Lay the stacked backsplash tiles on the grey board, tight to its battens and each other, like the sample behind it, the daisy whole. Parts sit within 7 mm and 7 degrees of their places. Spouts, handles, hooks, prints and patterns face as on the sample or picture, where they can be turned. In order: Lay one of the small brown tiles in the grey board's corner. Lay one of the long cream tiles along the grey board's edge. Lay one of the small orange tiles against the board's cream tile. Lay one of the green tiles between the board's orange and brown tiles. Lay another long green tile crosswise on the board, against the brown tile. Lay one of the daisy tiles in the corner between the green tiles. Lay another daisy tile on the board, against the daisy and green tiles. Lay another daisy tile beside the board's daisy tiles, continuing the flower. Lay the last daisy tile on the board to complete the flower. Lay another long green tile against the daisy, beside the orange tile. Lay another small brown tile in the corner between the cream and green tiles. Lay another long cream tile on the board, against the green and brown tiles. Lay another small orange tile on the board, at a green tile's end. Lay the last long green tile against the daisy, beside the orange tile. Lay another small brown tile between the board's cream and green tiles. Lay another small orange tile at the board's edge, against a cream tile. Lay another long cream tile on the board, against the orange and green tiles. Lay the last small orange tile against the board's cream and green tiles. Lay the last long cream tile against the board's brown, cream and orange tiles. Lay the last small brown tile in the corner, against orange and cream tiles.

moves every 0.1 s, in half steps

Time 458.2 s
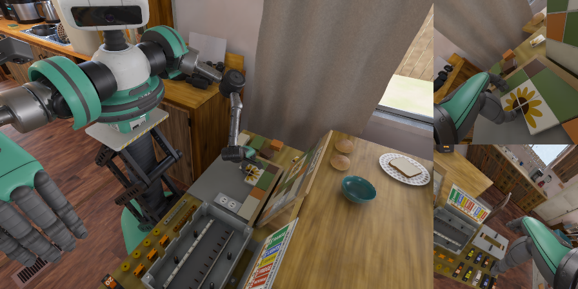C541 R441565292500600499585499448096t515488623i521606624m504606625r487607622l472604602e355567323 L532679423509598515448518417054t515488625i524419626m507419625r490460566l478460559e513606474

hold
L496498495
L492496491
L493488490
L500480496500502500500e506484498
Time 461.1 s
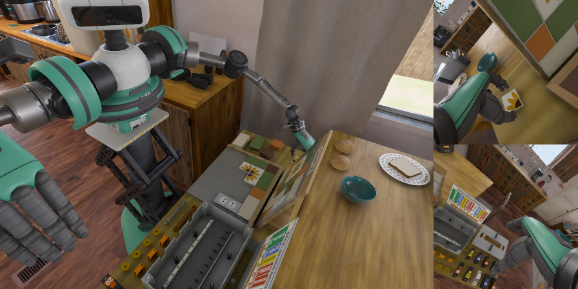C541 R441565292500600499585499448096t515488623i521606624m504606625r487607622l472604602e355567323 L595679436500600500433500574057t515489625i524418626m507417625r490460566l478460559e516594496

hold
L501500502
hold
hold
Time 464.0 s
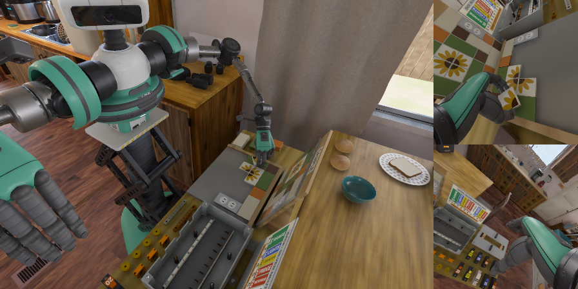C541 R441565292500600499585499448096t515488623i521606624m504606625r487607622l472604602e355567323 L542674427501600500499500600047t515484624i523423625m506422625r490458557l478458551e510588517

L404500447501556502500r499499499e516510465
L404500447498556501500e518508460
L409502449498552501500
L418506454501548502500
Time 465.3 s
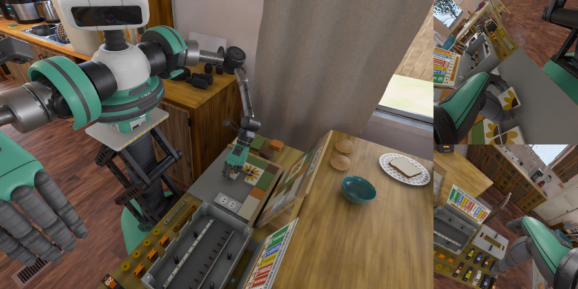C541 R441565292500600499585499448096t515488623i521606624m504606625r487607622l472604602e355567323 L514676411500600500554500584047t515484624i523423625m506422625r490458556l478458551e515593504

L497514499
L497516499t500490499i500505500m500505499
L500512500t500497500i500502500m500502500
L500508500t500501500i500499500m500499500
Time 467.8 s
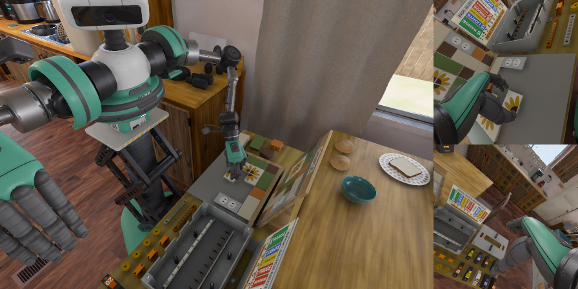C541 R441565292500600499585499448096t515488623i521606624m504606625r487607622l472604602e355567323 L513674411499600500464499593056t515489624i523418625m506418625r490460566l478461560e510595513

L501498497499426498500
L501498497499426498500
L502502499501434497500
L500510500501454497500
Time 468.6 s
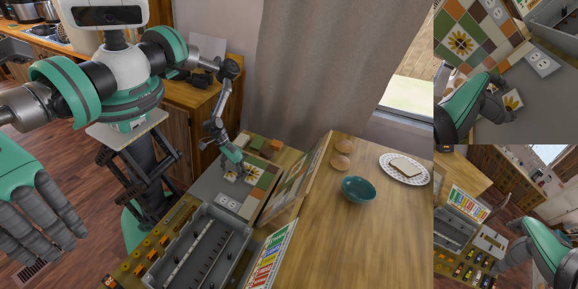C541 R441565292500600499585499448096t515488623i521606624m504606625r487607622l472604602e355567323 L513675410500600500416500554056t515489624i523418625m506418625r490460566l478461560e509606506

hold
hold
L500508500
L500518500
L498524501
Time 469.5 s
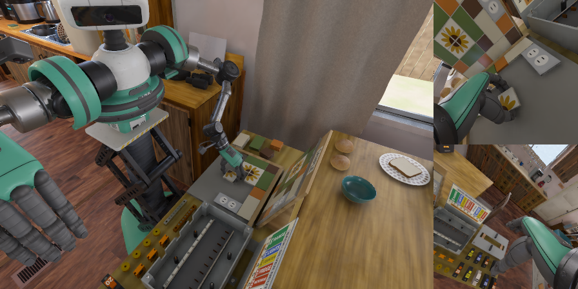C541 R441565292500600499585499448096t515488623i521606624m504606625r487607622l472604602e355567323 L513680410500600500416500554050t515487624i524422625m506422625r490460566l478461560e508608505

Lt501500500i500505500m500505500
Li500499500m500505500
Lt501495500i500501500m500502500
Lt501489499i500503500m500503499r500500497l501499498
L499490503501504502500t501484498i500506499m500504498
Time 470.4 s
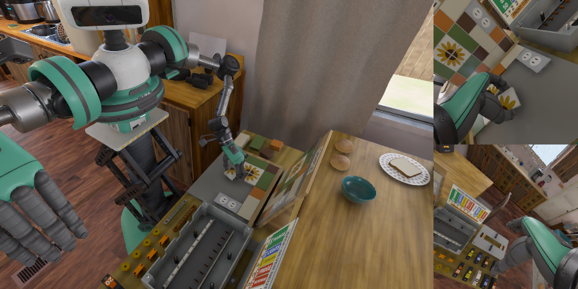C541 R441565292500600499585499448096t515488623i521606624m504606625r487607622l472604602e355567323 L514676410500600500434500575047t515485624i524423625m507423625r490460561l479460555e509604509

L511488500501566502500r500500497l500500498
L513494501501568502500
L513496499501568502500r500499497l500499498
L511498500500566500500
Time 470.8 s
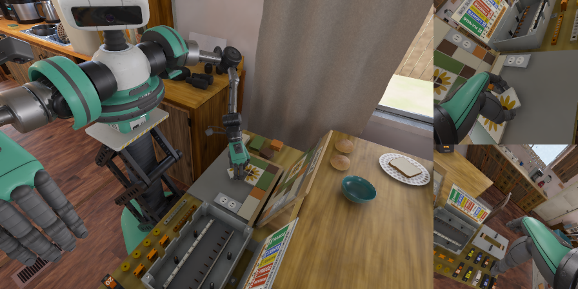C541 R441565292500600499585499447096t515488623i521606624m504606625r487607622l472604602e355567323 L517675410500600501476499597047t515485624i524423625m507423626r490459558l478460553e511595512

L511498500498564501500
L513498499499564503500r500499498l500499498
L514498498501564502500
L513500499500566500500
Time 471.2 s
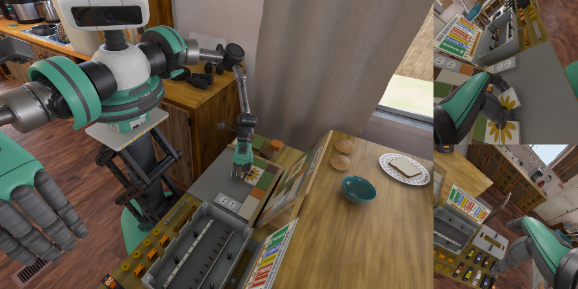C541 R441565292500600499585499448096t515488623i521606624m504606625r487607622l472604602e355567323 L520674410500600501521499598047t515485624i524423625m507423626r490458556l478458551e513591508

L508500499498566501500r500498499
L506504498498554501500
L504508498499538503500
L502508499500520500500
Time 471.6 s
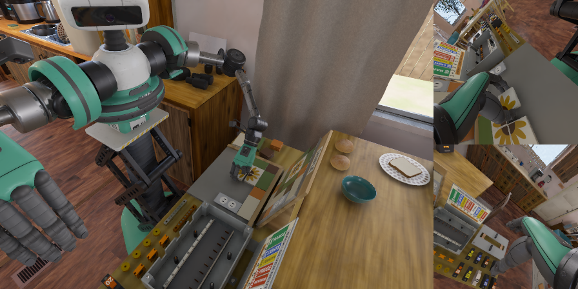C541 R441565292500600499585499448096t515488623i521606624m504606625r487607622l472604602e355567323 L521676409500600500552500585047t515485624i524423625m507423626r490457556l478458551e515594503

hold
hold
hold
hold
L498504501
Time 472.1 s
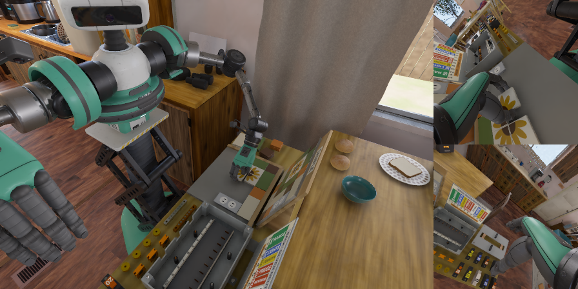C541 R441565292500600499585499448096t515488623i521606624m504606625r487607622l472604602e355567323 L521676409500600500553500585047t515485624i524423625m507423626r490457556l478458551e515595502

L496510500503500501500
L496516500e502500490
L499516498t501490499i500505499m499505499
L503512497t500497500i500502500m500502500
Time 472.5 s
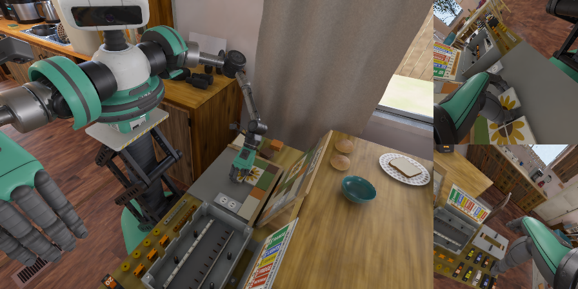C541 R441565292500600499585499448096t515488623i521606624m504606625r487607622l472604602e355567323 L521679409500600501553499585047t515485624i524423625m506423626r490457556l478458551e515595500

L505508496t500501500i500499500m500499500
L506504498t500501500i500499500
Lt500501500i500498500m500498500
Lt500502500i500497500m500497500
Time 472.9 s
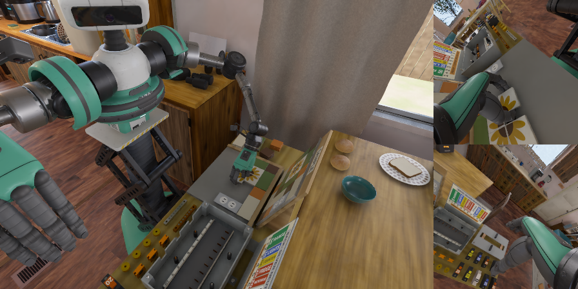C541 R441565292500600499585499448096t515488623i521606624m504606625r487607622l472604602e355567323 L521680409500600501553499585051t515487624i524421626m507421626r490457556l478458551e515596499

L500498500502500499500t500502500
L500496500510500493500
L502492499518500486500t500500499m500498500r500501501l500500501
L503490501520500485500t500499500r500501502
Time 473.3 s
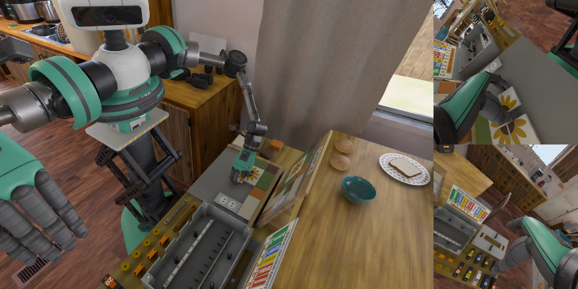C541 R441565292500600499585499447096t515488623i521606624m504606625r487607622l472604602e355567323 L522679409506599509553489584055t515488624i524419626m507419626r490457556l478458551e516594497

L507492506517500489500
L511496517r500501502l500500501
L516498523504500498500l500500501
L516498522m500501500r500500502l500500501
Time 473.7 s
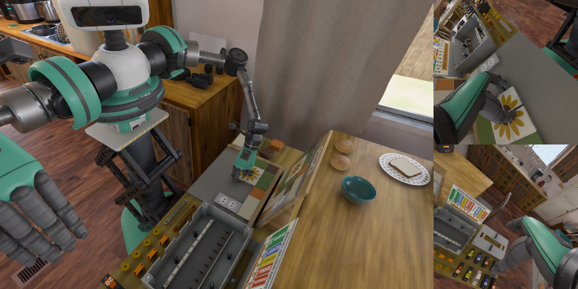C541 R441565292500600499585499448096t515488623i521606624m504606625r487607622l472604602e355567323 L524678413509598515552482583054t515488624i524419626m507418626r490458558l478458552e517592497

L510498513r500500502l500500501
L505500507l500500501
hold
hold
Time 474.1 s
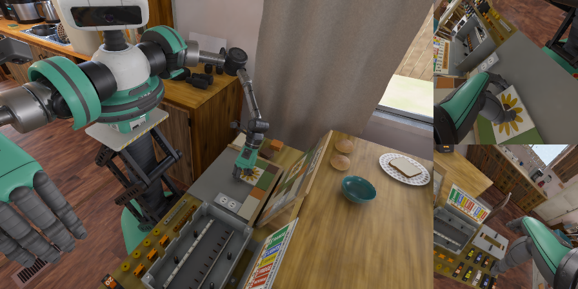C541 R440565292500600499585499447096t515488623i521606624m504606625r487607622l472604602e355567323 L525678413509598515553482583056t515488624i524417626m507417626r490458560l477458554e516592498

Li499503500m500503499l501501501
L501500502
L497500497i499504500m500504499
L494498492
L494490492i500504500l500501501
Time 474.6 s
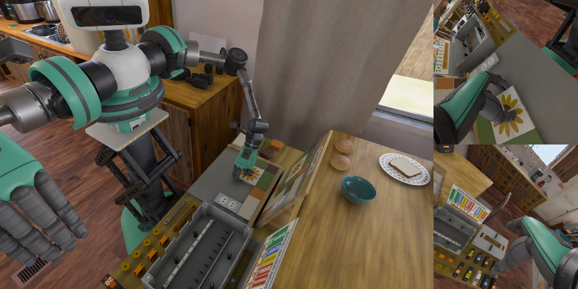C541 R441565292500600499585499448096t515488623i521606624m504606625r487607622l472604602e355567323 L525678413509598515552482583054t515488624i523419626m507419625r490458560l478459554e516592498

L498480496500498500500e503484501
L505478513498488501500i500499500m500499500r500500502l500500502
L516482532496474502500t500501500i500496500m500497501r500502503l500500502
L526488556496454502500r500502503
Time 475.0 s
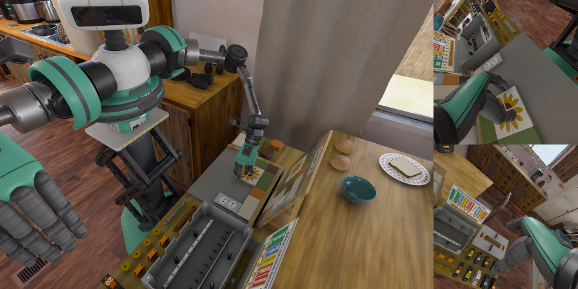C541 R441565292500600499585499448096t515488623i521606624m504606625r487607622l472604602e355567323 L526674415508599515545483588054t515488624i523420626m507419625r490459562l478460556e516589502

L535492572494440500500m500498500r500501503l500500502
L538496580492434501500
L539498581492432501500r500500502l501501502
L539498581494432500500r500500502l501501502
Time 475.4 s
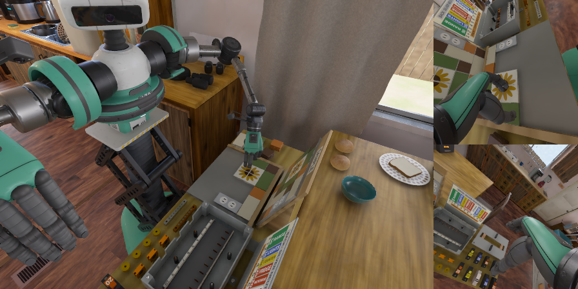C541 R441565292500600499585499448096t515488623i521606624m504606625r487607622l472604602e355567323 L533673431500599512502488599056t515489624i523417626m507417625r490460565l478460558e509586520

L537500582493432499500
L537500582493432499500
L537500582494432496500
L539500581494432496500
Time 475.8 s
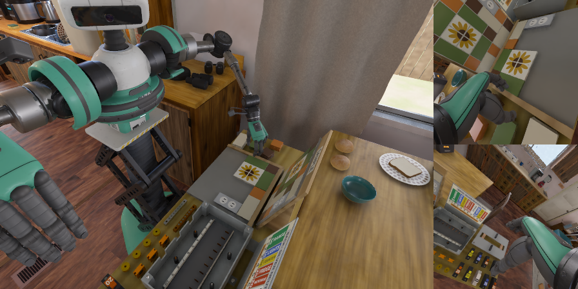C541 R441565292500600499585499448096t515488623i521606624m504606625r487607622l472604602e355567323 L541673447497600506455494589057t515489624i523417626m507417625r490460566l479461560e499583533

L537502582494432496500
L537504578496434495500
L534508570497440493500
L524510551498456494500
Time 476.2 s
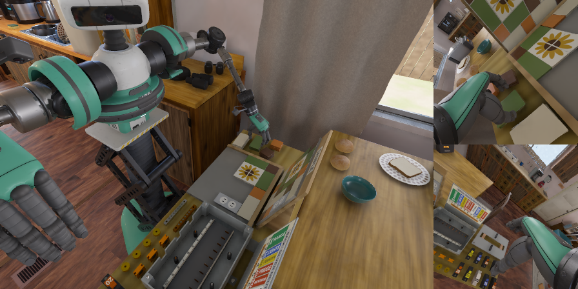C541 R441565292500600499585499448096t515488623i521606624m504606625r487607622l472604602e355567323 L548674463499600501420498560057t515489624i523417626m507417625r490460566l479461560e491581540

L514512533498472496500
L509508516499486498500
hold
L500500500
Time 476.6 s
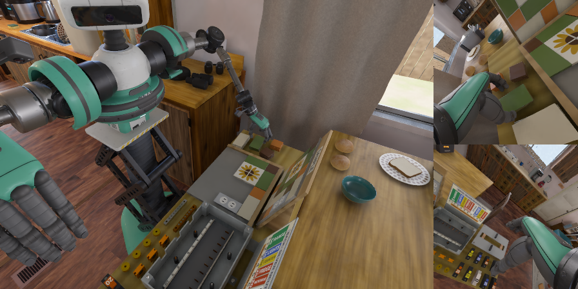C541 R441565292500600499585499448096t515488623i521606624m504606625r487607622l472604602e355567323 L550676468500600500413500549057t515489624i523417626m507417625r490460566l479461560e491581541

hold
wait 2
L496510495
L493520490
L494522492
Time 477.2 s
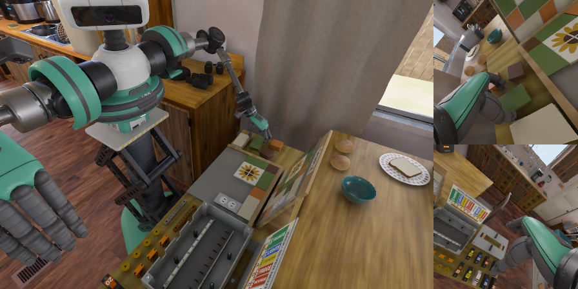C541 R441565292500600499585499448096t515488623i521606624m504606625r487607622l472604602e355567323 L549678467500600500413500549057t515489624i523417626m507417625r490460566l479461560e492582540

L498518496
L502514499
L502510499t500497500i500502500m500503500
L502506499t500495500i500505500m500505500
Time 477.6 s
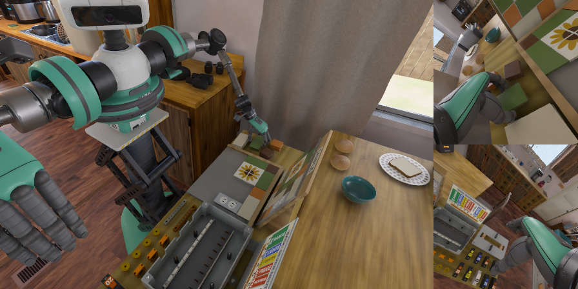C541 R441565292500600499585499448096t515488623i521606624m504606625r487607622l472604602e355567323 L549681466500600500413500549056t515488624i523417626m507418625r490460566l479461560e493583538

L500504500
Lt500496500i500505500m500505500
Lt500501500i500502500m499500500
Lt501496500m500502500r500500499l500500499
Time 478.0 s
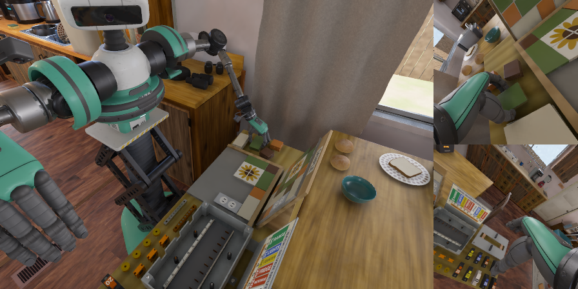C541 R441565292500600499585499448096t515488623i521606624m504606625r487607622l472604602e355567323 L549682466500600500413500549050t515486625i523422626m506422625r490460566l479461560e493583538

Lt501490499i500504499m500503499r500500497l500500498
Lt501485498i500505499m500506499l501500497
Lt501487498i500506499r500500497
L500498500t501486498i499507499m500507499r500500497l501499497
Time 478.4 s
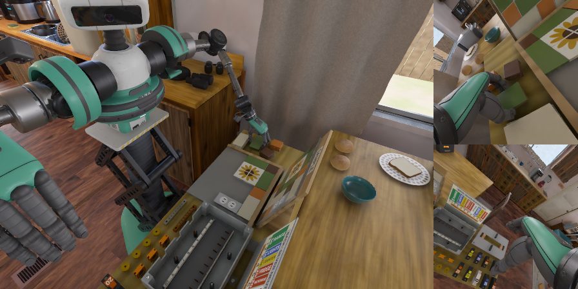C541 R441565292500600499585499448096t515488623i521606624m504606625r487607622l472604602e355567323 L549682466500600500413500549047t515484624i524422625m506422625r491460563l479461557e493583538

L499486498
L496472491500506500500r500500497l500500498
L486462467500522500500r500500497l500500498
L474462444501538502500
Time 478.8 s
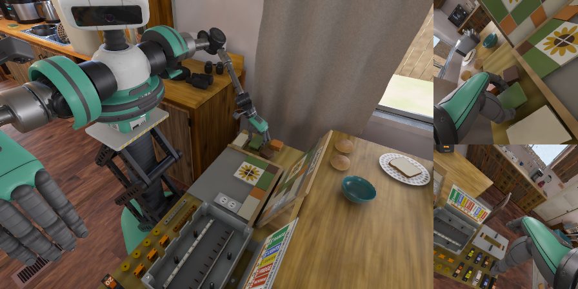C541 R441565292500600499585499448096t515488623i521606624m504606625r487607622l472604602e355567323 L547676462500600500418500557047t515484624i523422625m507422625r491460559l479460554e492582539

L465472422501550502500t500487498r499499497l500499498
L462486410500558500500e533504471
L459494402500564500500
L458496401500568500500r500499499l500499499
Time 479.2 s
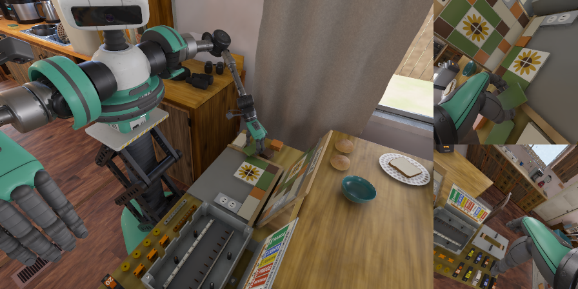C541 R441565292500600499585499447096t515488623i521606624m504606625r487607622l472604602e355567323 L539674443500600501449499586047t515484624i523422625m507422625r490459557l479459552e498583534

L454500400498568501500
L454500400498568501500
L454498400500568500500r500499499l500499499
L455498399500568500500
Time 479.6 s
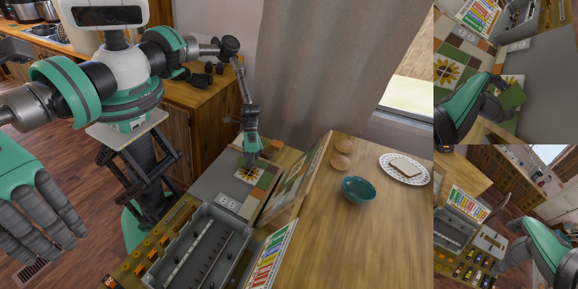C541 R441565292500600499585499447096t515488623i521606624m504606625r487607622l472604602e355567323 L530674423501600501495499600047t515484624i523422625m507422625r490458556l478458551e509585520

L455500399500568500500
L454502402500566500500e535524403
L457504408498562501500e526526402
L463506418498556501500e516528409
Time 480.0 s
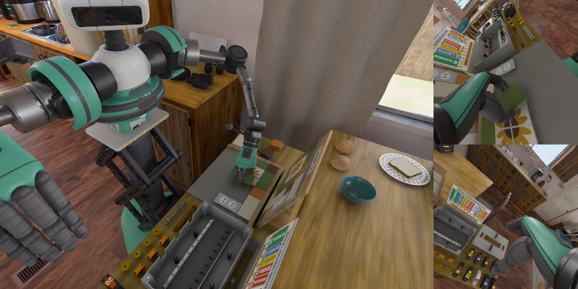C541 R441565292500600499585499447096t515488623i521606624m504606625r487607622l472604602e355567323 L521675403500600500539500592047t515484624i523422625m507422625r490458556l478458551e516590500

L472508440498540501500e507524430
L483510464497524499500
L492508486499510498500
hold
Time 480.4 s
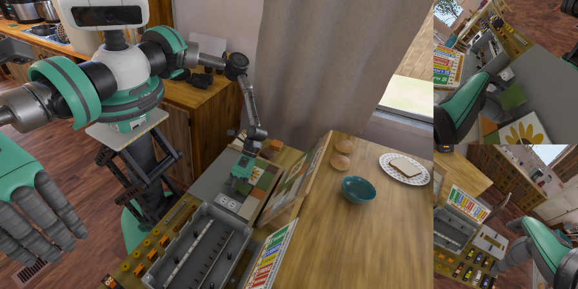C541 R441565292500600499585499448096t515488623i521606624m504606625r487607622l472604602e355567323 L518676396501600500553500585047t515484624i523422625m507422625r490458556l478458551e517594489

L501500502500500500500
hold
hold
hold
L499504503
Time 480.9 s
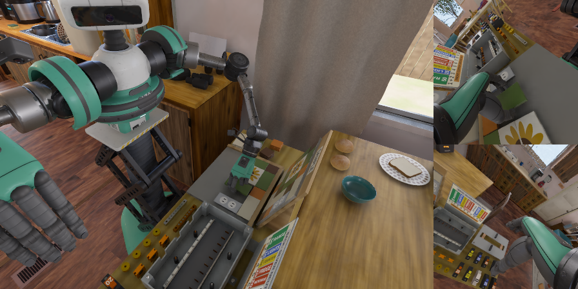C541 R441565292500600499585499447096t515488623i521606624m504606625r487607622l472604602e355567323 L518676396501600500553500585047t515484624i523422625m507422625r490458556l478458551e517594489

L499508503
L499514503
L500514500t501490499i500505500m500506499r500499500
L504512498t500497500i500502500m500502500
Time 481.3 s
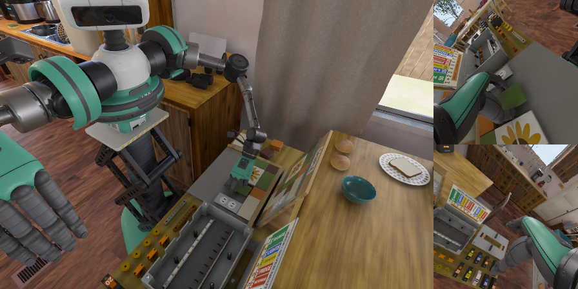C541 R441565292500600499585499448096t515488623i521606624m504606625r487607622l472604602e355567323 L518679396501600500553500585047t515484624i523422625m507422626r490458556l478458551e517595489

L505506496t500501500i500499500m500499500r500501500
L503502497t500501500i500499500m500499500r500501500
L502500499t500501500i500498500m500498500
Lt500502500i500498500m500498500
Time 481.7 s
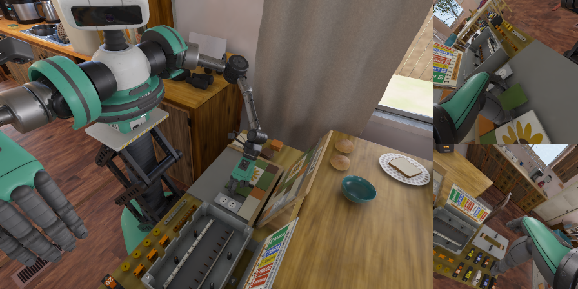C541 R441565292500600499585499448096t515488623i521606624m504606625r487607622l472604602e355567323 L519680396501600500553500585051t515486625i524420625m507420626r490459556l478458551e517596488

L500498500502498499500m500498500
L504494494510500493500r500500501l500500501
L507490491521500489500r500502503l501502503
L508490494523500488500r500501506l501503504
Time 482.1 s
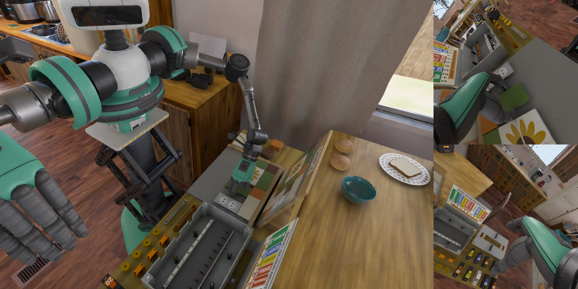C541 R441565292500600499585499447096t515488623i521606624m504606625r487607622l472604602e355567323 L520679395506599509553489584054t515488625i524419625m507419626r490460558l478459553e518594484

L508492503518500490500r500501504l500501503
L513496514510500493500r500500503l500501502
L515498520r500500502l500500502
L512500519
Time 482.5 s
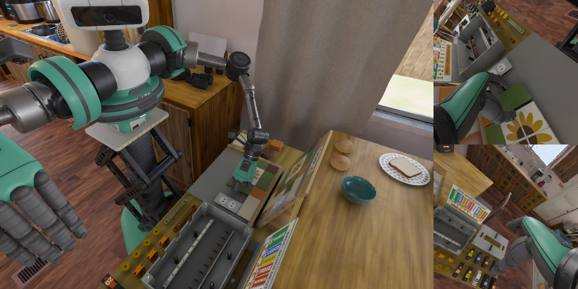C541 R441565292500600499585499448096t515488623i521606624m504606625r487607622l472604602e355567323 L523678398509598516552482583054t515488625i524419625m507418626r490460562l478460556e518591483

L508500514r500500502l500500502
Lr500500502
Ll500500502
Lm499502499l501500501
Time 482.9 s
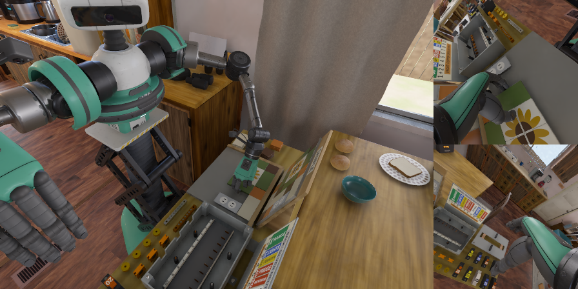C541 R441565292500600499585499447096t515488623i521606624m504606625r487607622l472604602e355567323 L523678399509598515552482583055t515488625i524418625m507418626r490460564l478460558e518591484

L501500502i500502500
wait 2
L498498496m500502500e502492495
L495496493
L495488493i500502500m500502500
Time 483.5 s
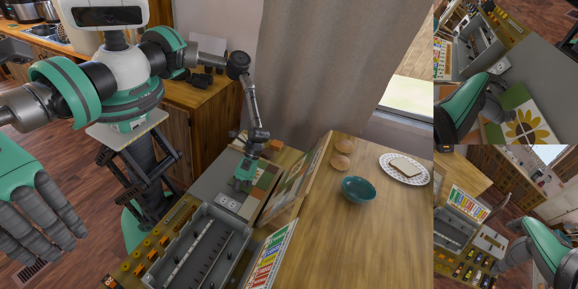C541 R441565292500600499585499447096t515488623i521606624m504606625r487607622l472604602e355567323 L523678398509598515552482583054t515488625i524419625m506419625r490460565l479460558e519590483

L499480498500498500500i500501500m501500500r500500501l500500501
L510476513498490501500i500499500m500499500
L521476530496478502500t500502500i500497500m500498500
L540482553494460502500m500498500
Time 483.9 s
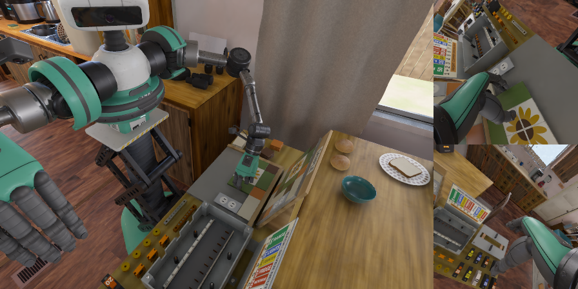C541 R441565292500600499585499448096t515488623i521606624m504606625r487607622l472604602e355567323 L524674400508598515548483586054t515488625i524419625m506419625r491460565l479460559e519588488

L552490571493446503500e490480585
L559496584492438501500m500499500
L563496588492436501500
L564500590491434499500
